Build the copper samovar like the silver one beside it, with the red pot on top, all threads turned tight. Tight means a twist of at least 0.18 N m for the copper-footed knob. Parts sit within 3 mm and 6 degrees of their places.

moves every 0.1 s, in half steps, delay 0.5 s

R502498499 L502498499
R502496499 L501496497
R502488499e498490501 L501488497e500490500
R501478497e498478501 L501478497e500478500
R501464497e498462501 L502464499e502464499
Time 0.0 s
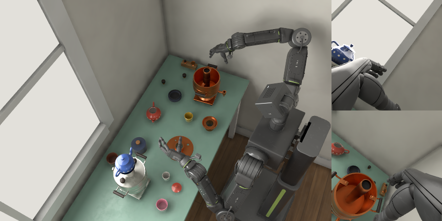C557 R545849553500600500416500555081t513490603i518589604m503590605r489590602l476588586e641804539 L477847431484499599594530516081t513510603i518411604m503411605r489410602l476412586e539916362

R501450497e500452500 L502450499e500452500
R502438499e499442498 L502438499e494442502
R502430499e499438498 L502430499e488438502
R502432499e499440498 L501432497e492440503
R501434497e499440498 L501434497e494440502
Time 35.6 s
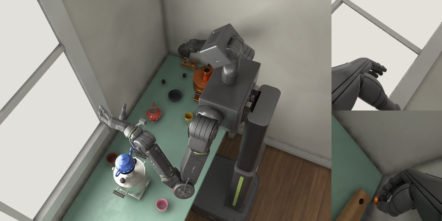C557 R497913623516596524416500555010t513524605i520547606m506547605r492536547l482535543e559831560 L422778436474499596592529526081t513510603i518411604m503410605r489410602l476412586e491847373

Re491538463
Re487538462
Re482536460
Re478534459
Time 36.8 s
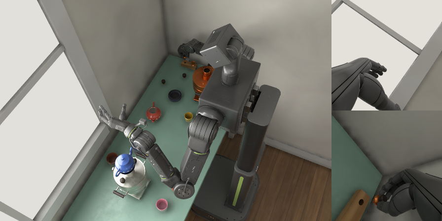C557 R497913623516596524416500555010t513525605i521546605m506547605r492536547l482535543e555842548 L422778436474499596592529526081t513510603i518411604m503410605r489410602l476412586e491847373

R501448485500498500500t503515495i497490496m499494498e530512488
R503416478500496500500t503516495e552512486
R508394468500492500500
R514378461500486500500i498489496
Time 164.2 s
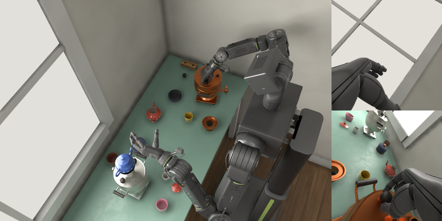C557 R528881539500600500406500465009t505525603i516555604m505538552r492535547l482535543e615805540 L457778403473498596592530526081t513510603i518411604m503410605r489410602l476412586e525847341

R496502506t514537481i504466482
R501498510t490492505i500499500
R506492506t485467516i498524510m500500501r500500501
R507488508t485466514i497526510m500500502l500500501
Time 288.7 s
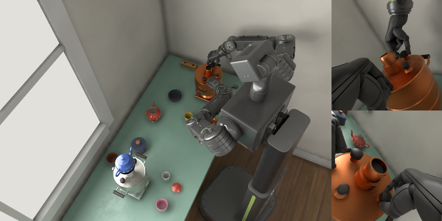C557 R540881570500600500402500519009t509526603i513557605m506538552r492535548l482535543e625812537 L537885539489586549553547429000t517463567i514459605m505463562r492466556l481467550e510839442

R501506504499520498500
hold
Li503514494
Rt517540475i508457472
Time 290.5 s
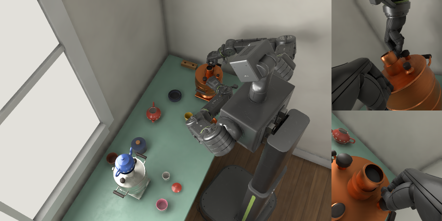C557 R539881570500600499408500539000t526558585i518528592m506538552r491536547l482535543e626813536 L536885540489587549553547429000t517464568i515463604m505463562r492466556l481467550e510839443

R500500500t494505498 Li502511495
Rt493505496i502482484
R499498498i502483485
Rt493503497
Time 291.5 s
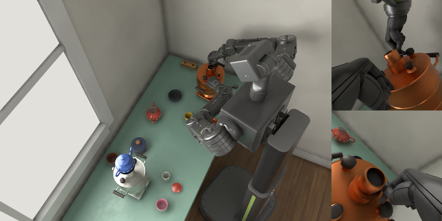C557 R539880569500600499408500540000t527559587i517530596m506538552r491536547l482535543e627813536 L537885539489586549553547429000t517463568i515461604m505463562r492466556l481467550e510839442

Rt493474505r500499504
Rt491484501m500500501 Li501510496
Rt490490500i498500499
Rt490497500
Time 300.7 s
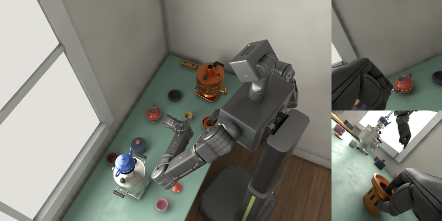C557 R537927497448585489417447482004t513527604i514550605m506537562r492534556l482533551e627852485 L474884481497585552585530456000t517463568i514460605m505463562r492466556l481467550e472833379

Rt503525490i505478489m500500497r500500497l500500498
Rt504532484i506472483l501500498
Ri506474484m500500497l501500498
R502494499i506473483m500500497r500500498l501500498
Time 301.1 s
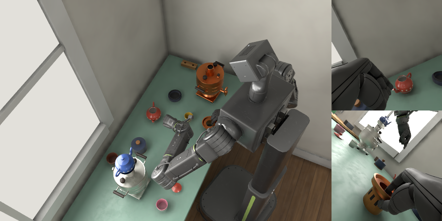C557 R537927497448585489417447482003t513527605i513547606m506537562r492534556l482533551e627852485 L474884481497585552585530456000t517463568i514460605m505463562r492466556l481467550e472833379

R502478499r500500498
R501454502m500500497r500500498l500500498
R503424514
R505400528t505528486m500500498r500500498l500500498e559456556
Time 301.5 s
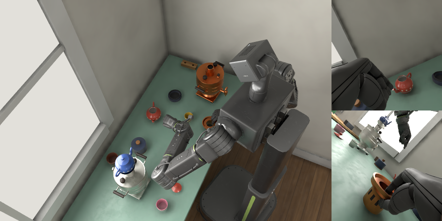C557 R537927497448585489417447482000t513531603i514544605m506537559r492534553l482533548e627852485 L474884481497585552585530456000t517463568i514460605m505463562r492466556l481467550e472833379

R508382548m500500498r500500498e561442579
R508374561e554432591
R509370571m500500498r500501498l500501498e548424596
R509370575e538420593
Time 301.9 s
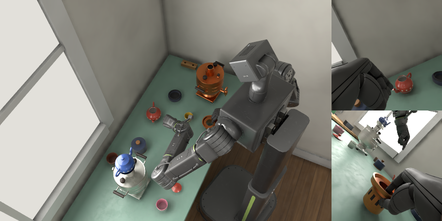C557 R537922497449585489417448482000t512531603i514545605m506537556r492534551l482533546e631850487 L474884481497585552585530456000t517463568i514460605m505463562r492466556l481467550e472833379

R508370578498502501500e532416588
R506372580498504501500e527414579
R507374582498506501500e523412573
R508376586499510503500r499501499l500501499e519410563
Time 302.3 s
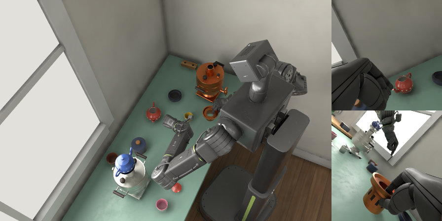C557 R538903506449585489417448482000t512531603i514545605m506537554r492534549l482533545e640840500 L474884481497585552585530456000t517463568i514460605m505463562r492466556l481467550e472833379

R507380588499512503500
R506384593499516503500
R507394601498518501500
R508406611498520501500
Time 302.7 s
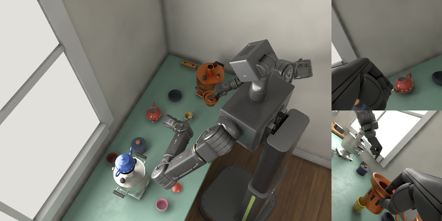C557 R539883519449585490416448484000t512531603i514545605m506537553r492534548l482534543e645826514 L475884481497585552585530456000t517463568i514460605m505463562r492466556l481467550e472833379

R509432619500520500500
R510460623501518502500
R510486609501514502500
R510504585
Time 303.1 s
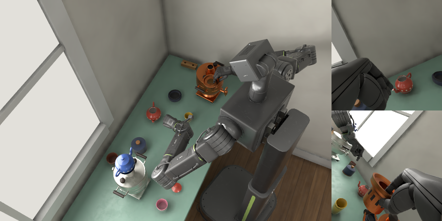C557 R540865534448585493415448491000t512531603i514545605m506537553r491535547l482535543e648812522 L475884481497585552585530456000t517463568i514460605m505463562r492466556l481467550e472833379

R507508551500506500500
R504506524
hold
hold
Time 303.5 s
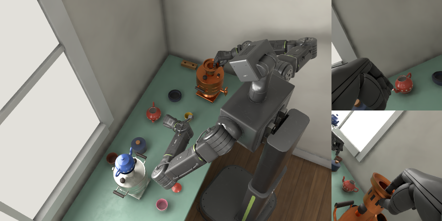C557 R541857553447585497415447500000t512531603i514545605m506537553r491535547l482535543e647808525 L475884481497585552585530456000t517463568i514460605m505463562r492466556l481467550e472833379

hold
hold
Rt506528486r500501500
hold
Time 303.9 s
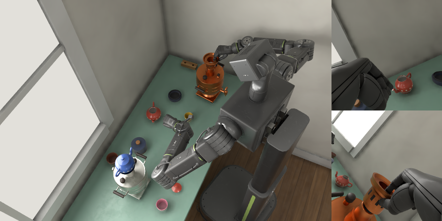C557 R542858560447585498415447502000t512531603i514545605m506537553r491535547l482535543e645811526 L475884481497585552585530456000t517463568i514460605m505463562r492466556l481467550e472833379

R501496496
hold
hold
hold
hold
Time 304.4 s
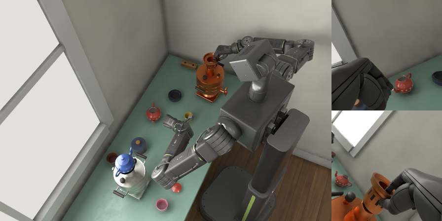C557 R542858560447585498415447502000t513531603i514545605m506537553r491536547l482535542e645811526 L475884481497585552585530456000t517463568i514460605m505463562r492466556l481467550e472833379

R501502496501500502500
R501508496
R501512496499500503500
R499512496499500503500
R499510496
R499508498
R501506497
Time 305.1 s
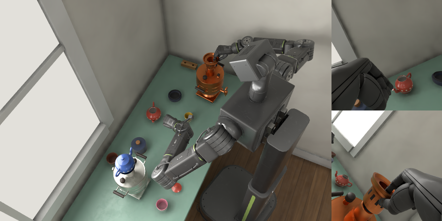C557 R542858560447585499415447502000t513531603i514545605m506537553r491536547l482535542e645812525 L475884481497585552585530456000t517463568i514460605m505463562r492466556l481467550e472833379

R501504497
R501502497
R501502497
R501504497
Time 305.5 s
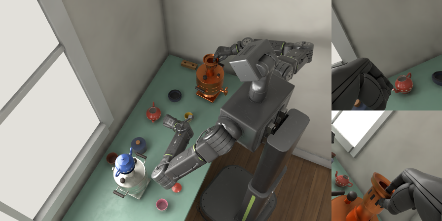C557 R542861560446584498416446502000t513531603i514545605m506537553r491536547l482535542e644814524 L475884481497585552585530456000t517463568i514460605m505463562r492466556l481467550e472833379

R501504497
R501506496
R501510496
R501512496
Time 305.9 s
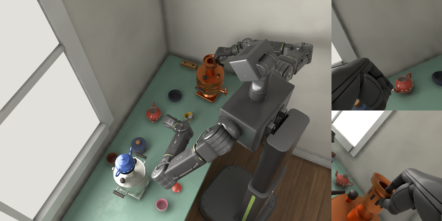C557 R542862560446584498416446502000t513531603i514545605m506537553r491536547l482535542e644815524 L475884481497585552585530456000t517463568i514460605m505463562r492466556l481467550e472833379

R501514497
R501514497
R501512497
R501512497
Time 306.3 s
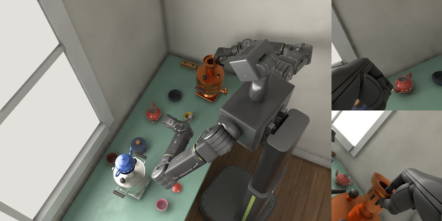C557 R542863560446584498416446502000t513531603i514545605m506537553r491536547l482535542e643816524 L475884481497585552585530456000t517463568i514460605m505463562r492466556l481467550e472833379

R501512497
R501512497
R501510496
R501506496
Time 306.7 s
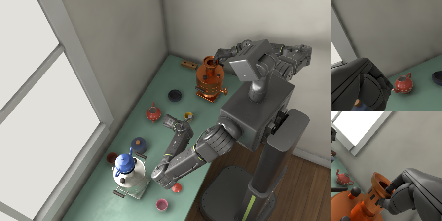C557 R542865560446584498416446502000t513531603i514545605m506537553r491536547l482535542e643819523 L475884481497585552585530456000t517463568i514460605m505463562r492466556l481467550e472833379

R501504497
R501502497
R501502497
hold
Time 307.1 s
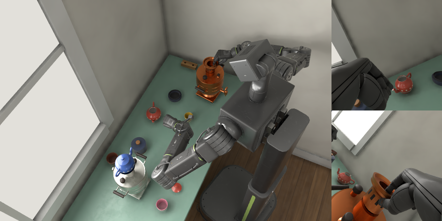C557 R542868560446584498416446502000t513531603i514545605m506537553r491536547l482535542e642820522 L475884481497585552585530456000t517463568i514460605m505463562r492466556l481467550e472833379

hold
hold
Rt503515494i503485493
Rt500499500i500499500
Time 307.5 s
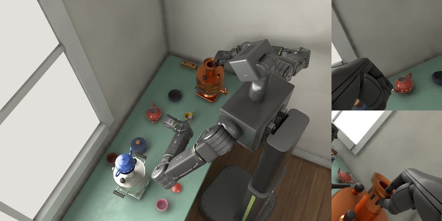C557 R542869560446584498416446502000t513531603i514545605m506537553r491536547l482535542e642821522 L475884481497585552585530456000t517463568i514460605m505463562r492466556l481467550e472833379

Ri500501500
Rt500498500i500501500
Rt500498500i500501499
Rt500498500i500501499
Rt500491501i499510500m500500503r500500502l500499503
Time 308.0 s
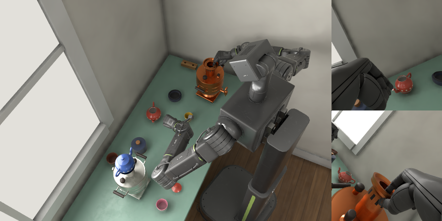C557 R542869560446584498416446502000t513531603i514546605m506537553r491536547l482535542e642821522 L475884481497585552585530456000t517463568i514460605m505463562r492466556l481467550e472833379

Rt500488501i499516500r500499503
Rt500491501i499513501m500498504r500498506l501498505
Rt500495500i500506500m500499505l500499502
Rm500500503r500500503
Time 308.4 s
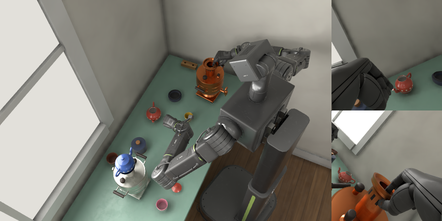C557 R542869560446584498416446502002t513528604i514548605m506537553r491536547l482535542e642821522 L475884481497585552585530456000t517463568i514460605m505463562r492466556l481467550e472833379

Rm499500504r500500502l500500501
Rm499500504r500500502
Rm499500504
Rm500501505l501500501
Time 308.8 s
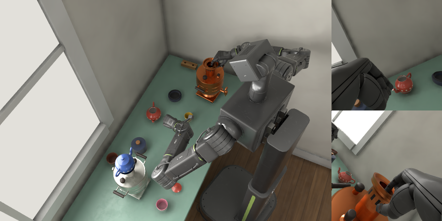C557 R542869560446584498416446502019t513518605i512562605m506536556r491534551l482533546e642821522 L475884481497585552585530456000t517463568i514460605m505463562r492466556l481467550e472833379

Rm500501505r500500501l501500501
Rm500501505l500500501
Rl500500502
hold
hold
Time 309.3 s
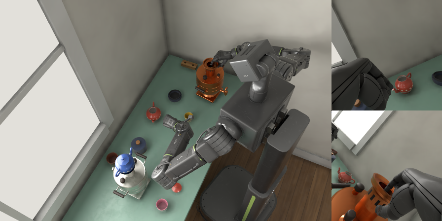C557 R542869560446584498416446502019t513517604i513562605m505536561r491534555l482533548e642821522 L475884481497585552585530456000t517463568i514460605m505463562r492466556l481467550e472833379

R503494497
R509484497
R521470499m500500499
R529456499m500500498
R532450500
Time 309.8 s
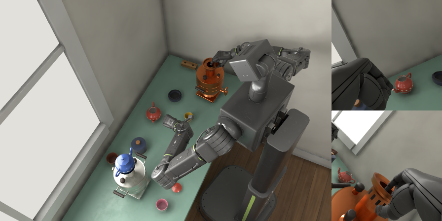C557 R542869560446584498416446502020t513517604i513562605m505537565r491534555l482533550e642821522 L475884481497585552585530456000t517463568i514460605m505463562r492466556l481467550e472833379

R529452499m500500498
R522462497m500499499
hold
hold
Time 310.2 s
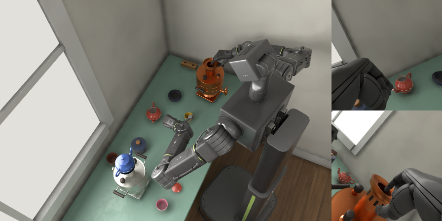C557 R544866560446584498416446502020t513517604i513562605m505537565r491534555l482533550e644818522 L475884481497585552585530456000t517463568i514460605m505463562r492466556l481467550e472833379

hold
hold
R501498497
hold
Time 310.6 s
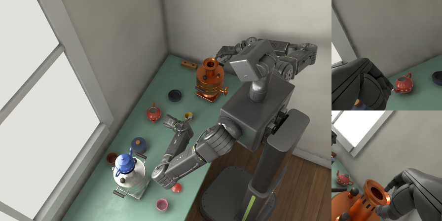C557 R548859560446584498416446502020t513517604i513562605m505537563r491534555l482533550e648813522 L475884481497585552585530456000t517463568i514460605m505463562r492466556l481467550e472833379

R511498488 L494494502502498499500
R526498470 L484484510503494497500
R548502448498500501500 L471472520504488494500
R572508425494500502500 L462458532508480491500
R594520415492502501500e566514397 L456448538509476490500
R608534414487502500500e560532374 L455440543511474488500e488496540
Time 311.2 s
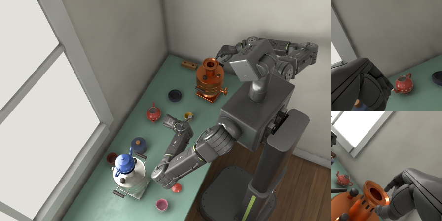C557 R548859560446584498416446502019t513517604i513562605m505536563r491534555l482533550e648813521 L474884481497585552585530456000t517463568i514460605m505463562r492466556l481467550e472833379

R614552425487502500500e544546369 L459442540511476490500e486492539
R611570441487502500500e526546383 L465448533508482493500e488492534
R598578460490502501500e511540414 L474464524505488496500e491494524
R578572475e500530445 L486478513
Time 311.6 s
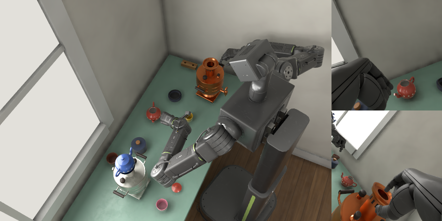C557 R557860551446584496416446504019t513517604i513562605m505536563r491534555l482533550e657813511 L469879486496584554589528465000t517463568i514460605m505463562r492466556l481467550e471832382

R552554486496500499500e496522470
R529532492
hold
hold
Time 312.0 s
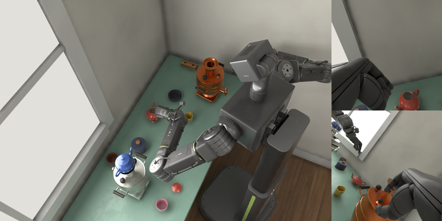C557 R575869541445583492416446508019t513517604i513562605m505536563r491534555l482533550e662819493 L463871492493581558594525476000t517463568i514460605m505463562r492466556l481467550e469831388

hold
hold
hold
hold
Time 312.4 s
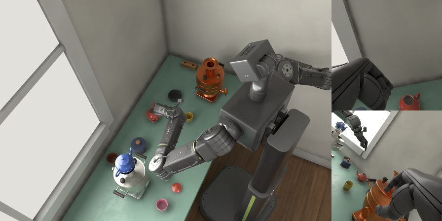C557 R581876540445583490416446510019t513517604i513562605m505536563r491534555l482533550e662822489 L462869493493581558594525477000t517463568i514460605m505463562r492466556l481467550e469831389

R501502497 L501502497
R501510497e498512501 L501510496e500510500
R501524497e500526500 L501524497e500524500
R499538498e501542502 L501540497e500542500
R499554498e498554501 L499554498e502554499
R499566498e496564499 L499568498e504562499
R501566497e496564499 L499566498e504562499
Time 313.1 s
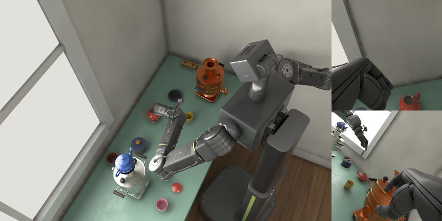C557 R581877540445583490416446510019t513517604i513562605m505536563r491534555l482533550e662823489 L462870493493581558594525477000t517463568i514460605m505463562r492466556l481467550e469831389

R501562496e498560501 L501562496e502560499
R501556496e500558500 L501556496e500558500
R501556496e500558500 L501556496e500558500
R501556497e500558500 L499556498e500558500
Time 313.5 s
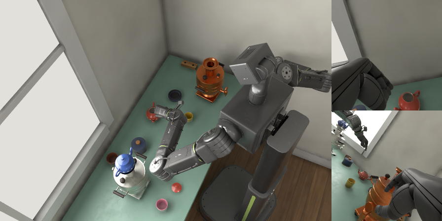C557 R581883540445583490416446510019t513517604i513562605m505536563r491534555l482533550e662830489 L462876493493581558594525477000t517463568i514460605m505463562r492466556l481467550e469839389

R499556498e498558501 L499556498e500558500
R499556498e499558503 L499556498e500556500
R499554498e501556502 L501556497e500556500
R501556497e500556500 L501556497e500556500
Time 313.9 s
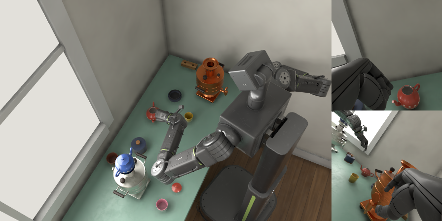C557 R581893539445583490416446510019t513517604i513562605m505536563r491534555l482533550e661840489 L462886492493581558594525477000t517463568i514460605m505463562r492466556l481467550e469848389

R501552497e500554500 L501552497e498554501
R501552497e500554500 L501552497e498554501
R501552497e500556500 L501552497e500554500
R499548498e503552501 L499550498e497554499
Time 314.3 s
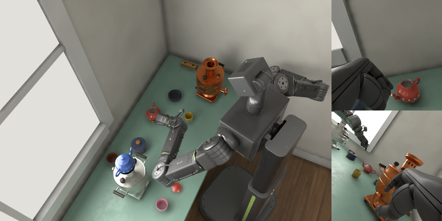C557 R581903539445583490416446510019t513517604i513562605m505536563r491534555l482533550e661849489 L462896493493581558594525477000t517463568i514460605m505463562r492466556l481467550e469857389

R499540498e505546502 L499540498e496550499
R499524498 L499524498
R501512497
hold
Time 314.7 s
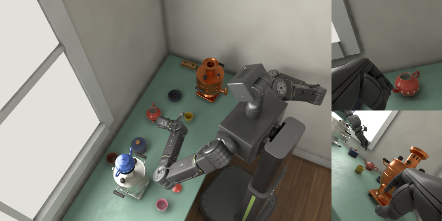C557 R581911539445583490416446510019t513517604i513562605m505536563r491534555l482533550e661857489 L462904493493581558594525477000t517463568i514460605m505463562r492466556l481467550e469866389

L501502497
hold
hold
hold
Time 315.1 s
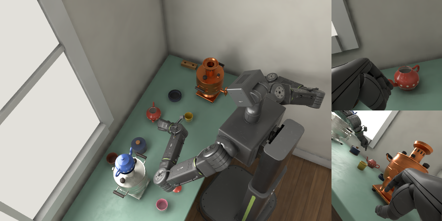C557 R581917539445583490416446509019t513517604i513562605m505536563r491534555l482533550e662863489 L462910493493581558594525477000t517463568i514460605m505463562r492466556l481467550e469872389

hold
Lt500499504i499494502m500500502
Lt498506522i498473504m499495515r500500507l500501502
Lt497526535i500449497m498471533r498490528l500499517
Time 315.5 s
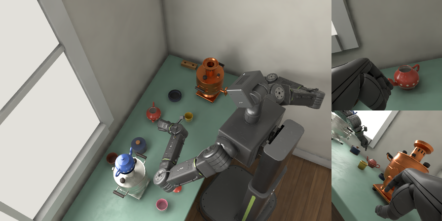C557 R581918539445583490416446510019t513517604i513562605m505536563r491534555l482533550e662863489 L462911493493581558594525477000t517463568i514460605m505463562r492466556l481467550e469872389

Lt497552527i502440485m498445531r497452540l496475537
Lt496561504i504456483m499434514r495428526l493440528
Lt496545490i504478488m500453499r499439508l493432506
Lt499524487i503491493r502463491l496449484
Lm500490496r502485492l500478484
Lt501502497i501499499m500497498r501495497l501494494
